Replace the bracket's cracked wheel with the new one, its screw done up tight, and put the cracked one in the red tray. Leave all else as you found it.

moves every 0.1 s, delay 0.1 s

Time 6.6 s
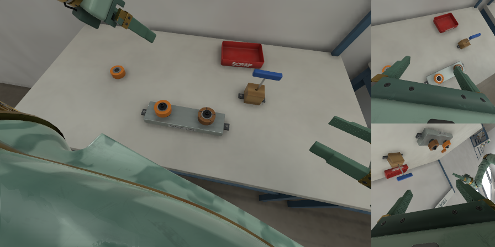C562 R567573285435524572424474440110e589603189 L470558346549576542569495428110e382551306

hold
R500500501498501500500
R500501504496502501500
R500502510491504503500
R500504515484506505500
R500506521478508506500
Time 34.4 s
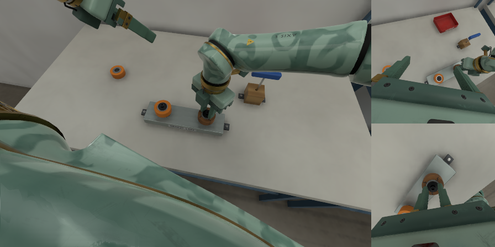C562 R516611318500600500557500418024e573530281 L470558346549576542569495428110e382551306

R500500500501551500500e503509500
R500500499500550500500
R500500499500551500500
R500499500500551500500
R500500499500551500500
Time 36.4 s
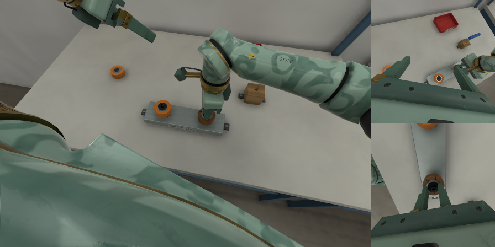C562 R516611318500600500515500599024e576550279 L470558346549576542569495428110e382551306

R500500499500528500500
hold
R500500500500501500500
hold
R500500499500500500476
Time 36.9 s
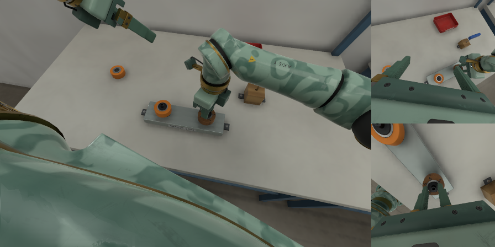C562 R516610318500600500557500582024e576553278 L470558346549576542569495428110e382551306

hold
hold
hold
R499500499500488500500
R499499499500467500500
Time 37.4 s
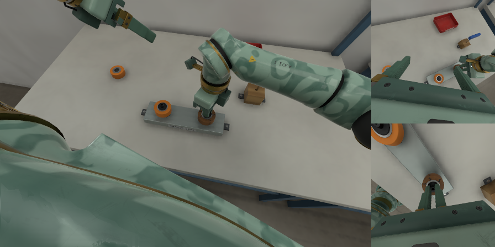C562 R516610318500600500557500582010e576553278 L470558346549576542569495428110e382551306

R499499499500453500500
R499499499500450500500
R499499498500450500500
R499499498500450500500
R499499498500449500500e500491501
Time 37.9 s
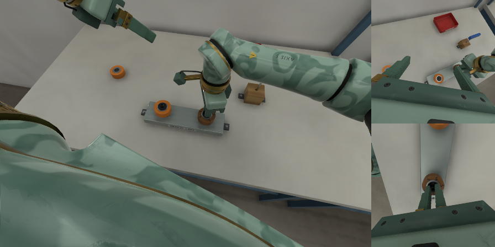C562 R516610318500600500479500598010e576547279 L470558346549576542569495428110e382551306

R499499498500449500500
R499499498499450500500
R499499498499450500500
R500499498500449500500
R500499498500449500500
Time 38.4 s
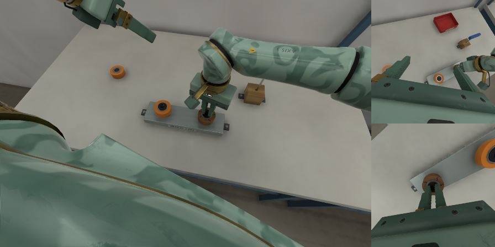C562 R516611318500600500408500538010e576541280 L470558346549576542569495428110e382551306

R500499498500449500500
R500499498500450500500
R500499498500450499500
R500499498500449499500
R500499498499449500500
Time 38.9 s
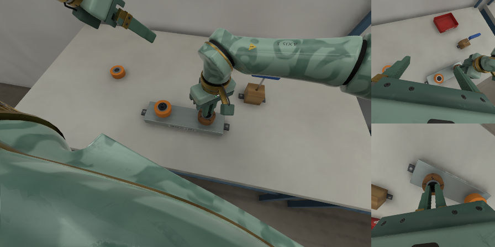C562 R516611318500600500417500445010e575536280 L470558346549576542569495428110e382551306

R500499498499449500500
R500499498500450500500
R500499498500450500500
R500499498500449500500
R500499498500449499500e499497500
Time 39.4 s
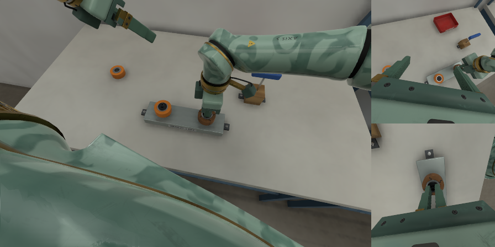C562 R516610318500600500499500400010e573531281 L470558346549576542569495428110e382551306

R500499498500449499500
R500499499499450500500
R500499499499450500500
R500499499500449500500
R500499499500449500500
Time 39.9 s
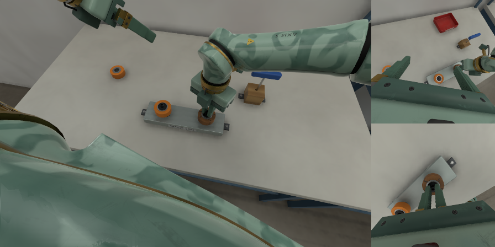C562 R516610318500600500582500443010e572529281 L470558346549576542569495428110e382551306

R500499499500449499500
R500499499500461499500
R500499499500481500500
hold
hold
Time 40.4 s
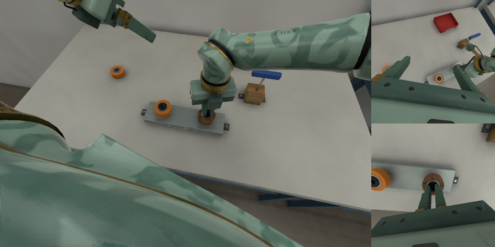C562 R516610318500600500599500514010e571527281 L470558346549576542569495428110e382551306

R500499499500500500513
hold
R500499499
hold
R500500500500504500500
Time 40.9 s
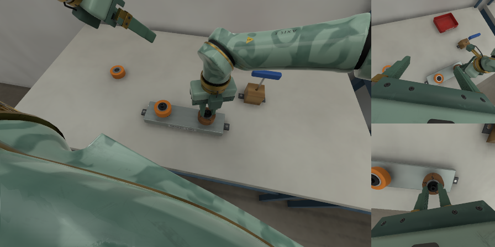C562 R516610318500600500599500514023e571527281 L470558346549576542569495428110e382551306

R500500500500522500500
R500499499500541500500
R500499499500549500500
R500500500500550500500
R500500500500551500500
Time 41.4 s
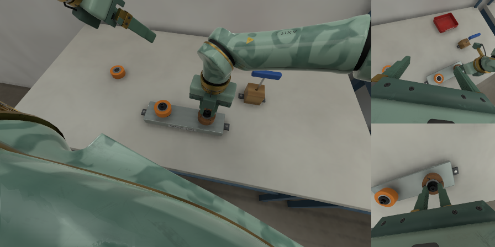C562 R516610318500600500593500463023e572528281 L470558346549576542569495428110e382551306

R500499500500551500500
R500499499501551500500
R500500499501551500500e505509499
R500500500500550500500
R500500500500550500500
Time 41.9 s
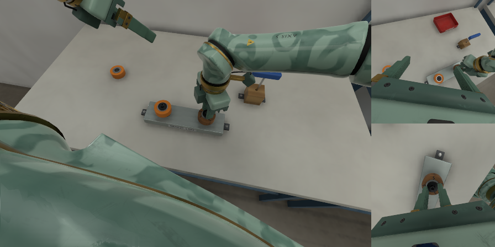C562 R516610318500600500521500402023e573531281 L470558346549576542569495428110e382551306

R500500499500550500500
R500499499500550500500
R500500500501551500500
R500500500501551500500
R500500499500551500500
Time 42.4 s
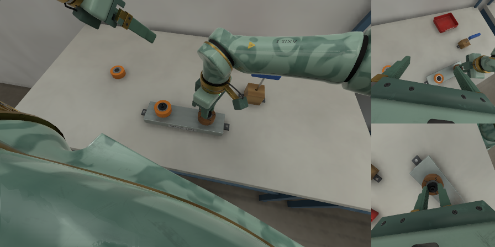C562 R516610318500600500431500427023e574535281 L471558346549576542569495428110e382551306

R500500499500551500500
R500499500500550500500
R500500500500550500500
R500500500500551500500
R500500499500551500500
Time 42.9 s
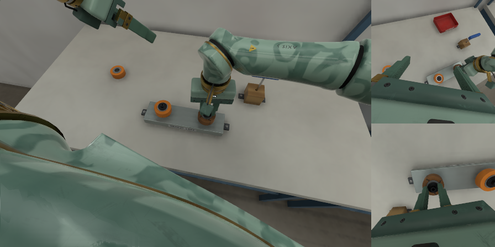C562 R516610318500600500401500515023e575539280 L471558346549576542569495428110e382551306

R500500499500551500500e502513499
R500499500500550500500
R500499500500550500500
R500500500500551499500
R500500499500550499500
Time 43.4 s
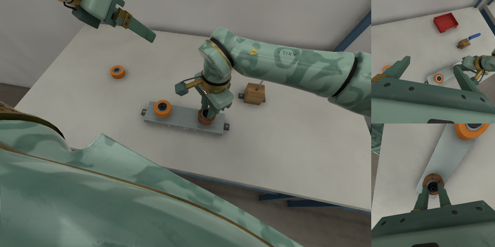C562 R516610318500600500458500591023e577545279 L470558346549576542569495428110e382551306

R499500499500550500500
R500500500500551500500
R500500500500547500500
R500500499500528500500
R500500499500510500500
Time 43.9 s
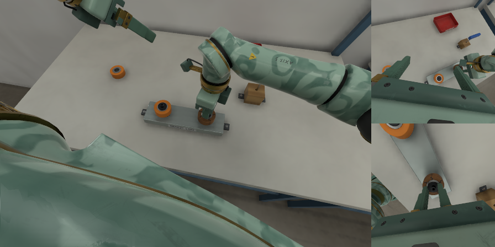C562 R516610318500600500549500587023e576551278 L470558346549576542569495428110e382551306

hold
hold
R500500500500499500476
hold
R500499499
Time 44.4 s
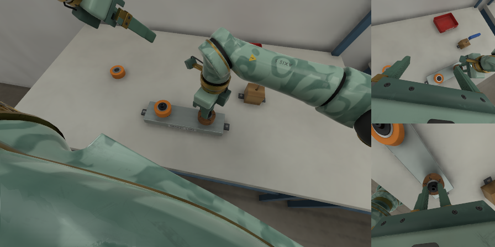C562 R516610318500600500557500582019e576552278 L470558346549576542569495428110e382551306

hold
R500499499500496500500
R499499499500478500500
R499499499500459500500
R499499499500451500500e500491501
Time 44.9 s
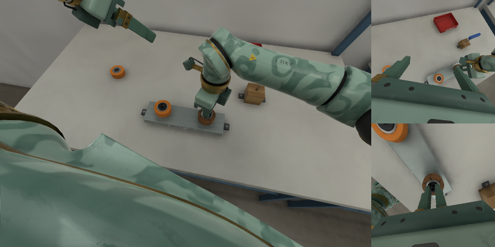C562 R516610318500600500544500590012e576551278 L470558346549576542569495428110e382551306

R500499498500450500500
R500499498500450500500
R500499498500449500500
R499499498500449500500
R499499498500449500500
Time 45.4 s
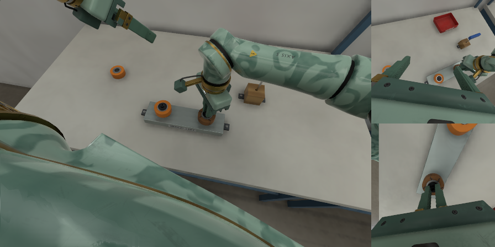C562 R516611318500600500452500588012e576545279 L471558346549576542569495428110e382551306

R500499498500449500500
R500499498500450500500
R500499498500450500500
R500499499500449499500
R500499499500449499500
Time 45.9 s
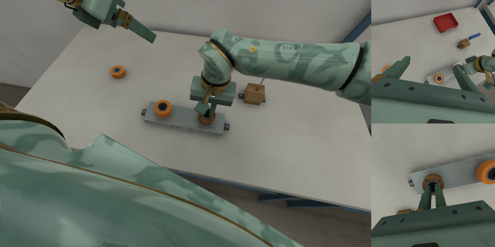C562 R516610318500600500402500519011e576539280 L471558346549576542569495428110e382551306

R500499499500449500500
R500499499500449500500
R500499499500449500500
R500499498500450500500
R500499498500449500500
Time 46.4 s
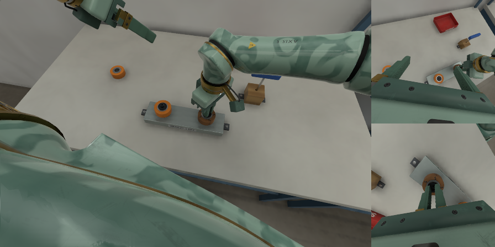C562 R516610318500600500436500423010e574534281 L470558346549576542569495428110e382551306

R500499498500449499500e497496501
R500499499500449499500
R500499498499450500500
R499499498499450500500
R499499498500449500500
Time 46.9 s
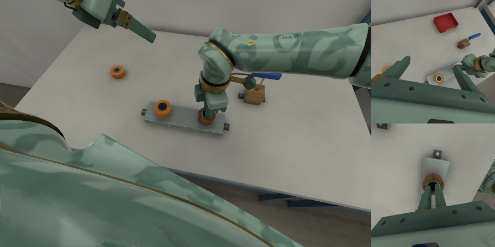C562 R516610318500600500528500404010e573531281 L470558346549576542569495428110e382551306

R500499498500449500500
R500499498500449499500
R500499498499450499500
R500499498499449500500
R500499498500453500500
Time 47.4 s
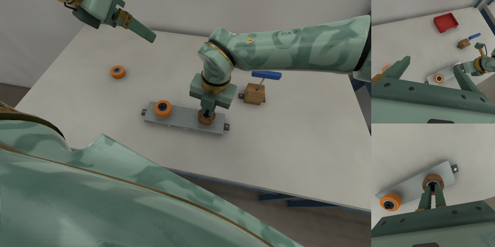C562 R516610318500600500595500469010e572527281 L470558346549576542569495428110e382551306

R500499498500471500500
hold
hold
hold
R500499498499500499513
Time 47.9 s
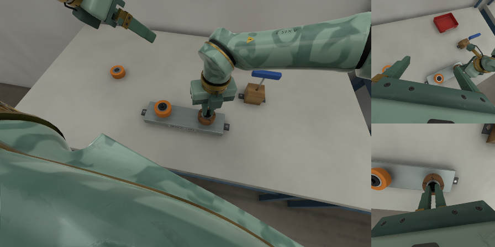C562 R516610318500600501599500514010e571526281 L470558346549576542569495428110e382551306

hold
hold
hold
R500500500500512500500
R500500500501533500500
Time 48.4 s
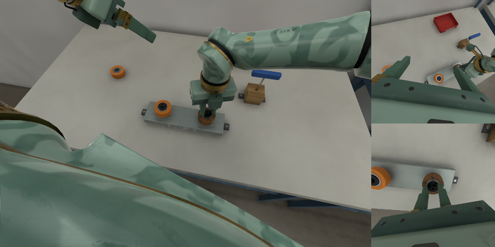C562 R516610318501600500599500514023e571526281 L470558346549576542569495428110e382551306

R500499500501546500500
R500499499500550501500
R500500499500551501500e504507500
R500500500500551500500
R500499500500550500500
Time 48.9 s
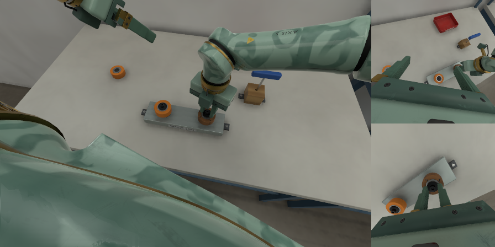C562 R516610318500600500578500438023e572528281 L470558346549576542569495428110e382551306

R500500499500550500500
R500500499500551500500
R500499500500551500500
R500499500501551500500e505509499
R500500499501551500500
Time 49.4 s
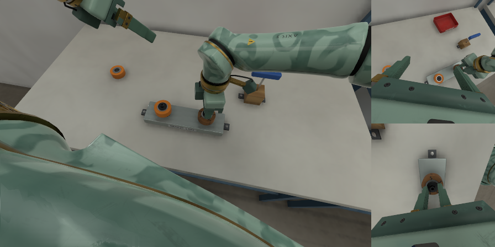C562 R516610318500600500502500400023e573531281 L470558346549576542569495428110e382551306

R500500499500550500500
R500500500500550500500
R500500500500550500500
R500500500500550500500
R500500499500551500500
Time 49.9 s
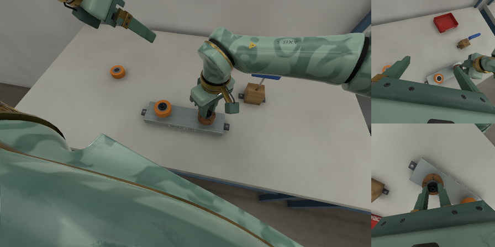C562 R516610318500600500419500442023e575535280 L470558346549576542569495428110e382551306

R500499499500551500500
R500500499500551500500
R500500500500550500500
R500500500500550500500
R500500499500551500500
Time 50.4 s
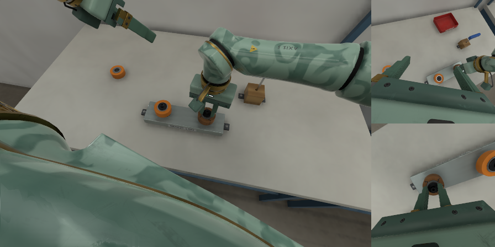C562 R516610318500600500410500543023e576540280 L470558346549576542569495428110e382551306

R500500499500551499500
R500499500500550500500e500514499
R500499500500550500500
R500500500500551500500
R500500500500551500500
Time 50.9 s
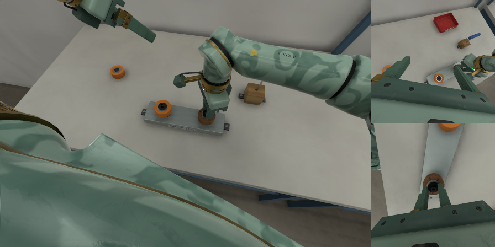C562 R516610318500600500476500597023e577547279 L470558346549576542569495428110e382551306

R500500499500550500500
R500500499500539500500
R500500500500518500500
hold
hold
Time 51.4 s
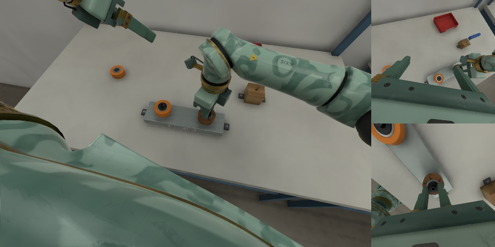C562 R516610318500600500556500583023e576552278 L470558346549576542569495428110e382551306

R499499499500500500476
hold
hold
hold
R500500499500496500500
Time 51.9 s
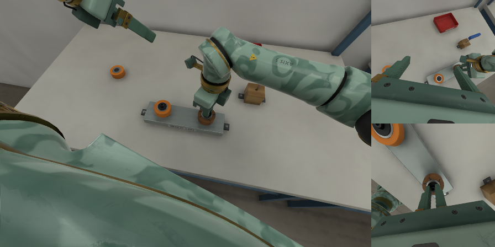C562 R516610318500600500557500582011e576552278 L470558346549576542569495428110e382551306

R500500499500478500500
R500499499500459500500
R499499499500451500500
R499499499500449500500
R499499498500449500500
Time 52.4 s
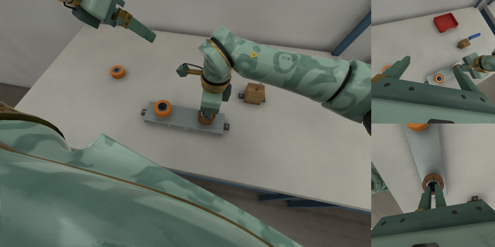C562 R516610318500600500508500600010e576548279 L470558346549576542569495428110e382551306

R499499498500450500500
R499499498500449500500
R499499498500449500500
R499499498500449500500
R500499498500449500500
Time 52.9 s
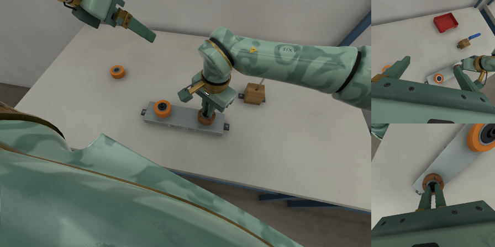C562 R516610318500600500422500563010e576541280 L470558346549576542569495428110e382551306

R500499498500449500500
R500499498500449500500
R500499498500450500500
R500499498500450499500
R500499498500449499500
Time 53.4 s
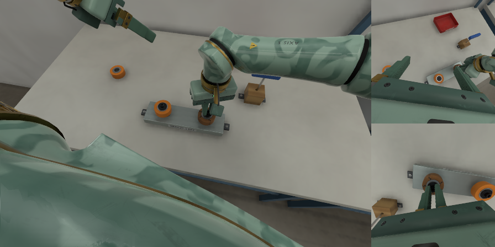C562 R516610318500600500404500471010e575536280 L470558346549576542569495428110e382551306

R500499498500449500500e499496500
R500499498499449500500
R500499498499449500500
R500499498500449500500
R500499498500450500500
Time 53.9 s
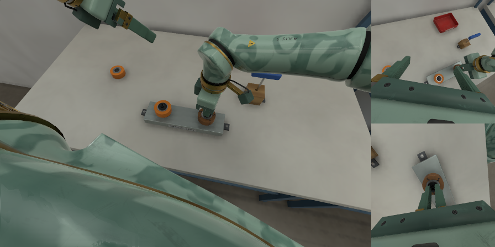C562 R516610318500600500470500404010e574532281 L470558346549576542569495428110e382551306

R500499498500450500500
R500499498500449499500
R500499498500449499500
R500499499499449500500
R500499499499449500500
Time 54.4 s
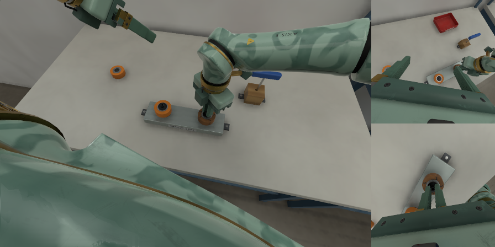C562 R516610318500600501562500422010e572528281 L471558346549576542569495428110e382551306

R500499499500450500500
R500499499500450500500
R500499499500453500500
R500498499500471500500
R500497499500490500500
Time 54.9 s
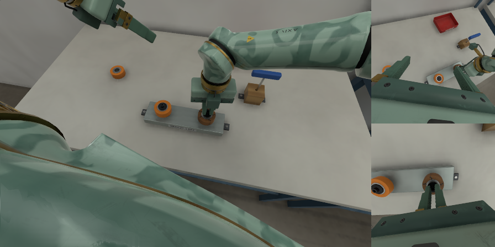C562 R516610318500600500600500506010e571526281 L470558346549576542569495428110e382551306

R500496499
R500496500
R500497500
hold
hold
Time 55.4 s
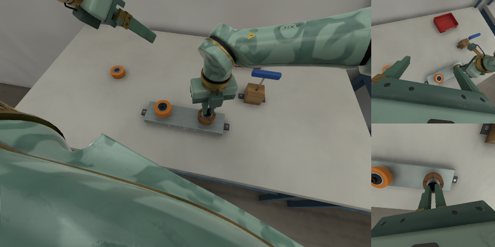C562 R516608318500600500599500514010e571525281 L470558346549576542569495428110e382551306

R500500499
R500499499 L500500500
R500495500 L501504500499499500500
R501489500500501500500 L504510499497498499497
R508481501500504500500 L508519499494498499500
R518477504500508500500 L512526498492497499496e502496504
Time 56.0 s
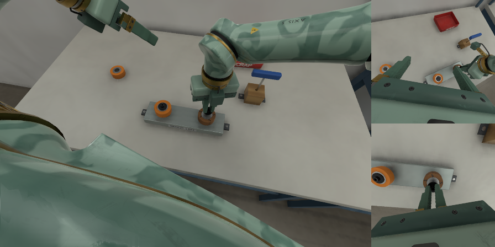C562 R516606318500600500599500514010e572523280 L471561346549577541570493429107e382551306

R530481507500514500500 L518531495491497500500e508505511
R540487509500518500500 L523535492491497500497e517521516
R547489511499521500500 L528535489491499501500e527534520
R549489512499522500500 L532534485492501502496
R549489512500522499500 L534531482494502503500
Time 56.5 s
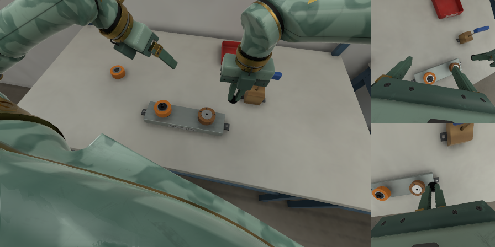C562 R536596323499600500598501481010e583518275 L484580342547584528573481434096e390558313

R549489511500522499500 L534528479495503504497
R549489511500523500500 L534526477497504505500
R549489512500523500500 L534525475499505506496
R548489511500522499500 L533523473502506506500e545523509
R548489511500522499500 L532521472504507507500e546521506
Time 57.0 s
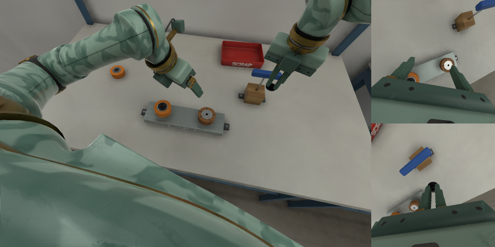C562 R563590330499600500581500441010e594516268 L503596330540589520570484430089e412574322

R544489510500520499500 L527518474505507507500e542516504
R536491508500516499500 L521515478506506506497
R525494506501512499500 L513510484505505504500
R516496504501508500500 L507506490504504503500
R508498502 L504503495
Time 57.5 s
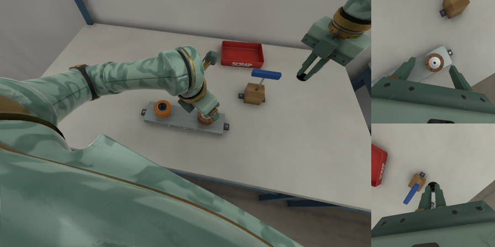C562 R583586335500600500559500419010e598516265 L515604319533591525563499422086e432583324

hold
L500500499
hold
hold
hold
L501505500
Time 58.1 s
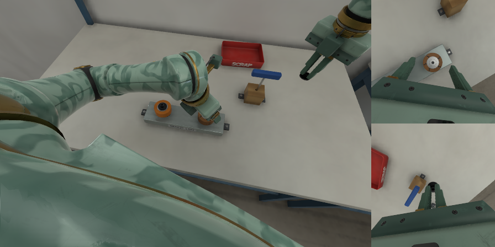C562 R584586335500600500558500418010e599517265 L515605318532591525562500421086e434583324

L503511501500500500494
L504517502
L503522501500500500497
L502520501e496513487
L501514500
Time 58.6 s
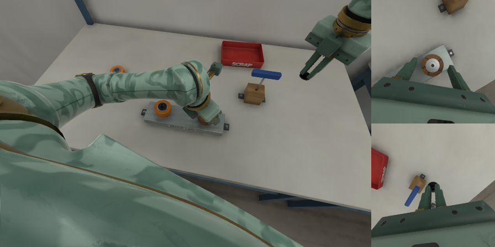C562 R584586335500600500558500418010e598517265 L517613319532591525562500422077e433588321

L500506500
hold
hold
L500500499500500500460
L500500499500500500460
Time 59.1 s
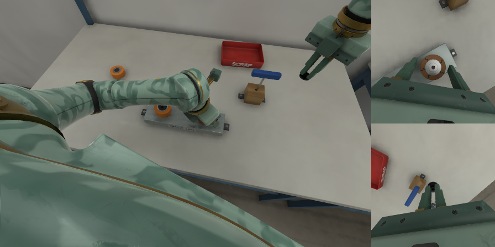C562 R584586335500600500558500418010e598517265 L517616319532591525562500422077e432590318

L500499499500500500460
L500499500500500500490
L500499500500500500490
L500499500501500500490
hold
L500499499500500500500
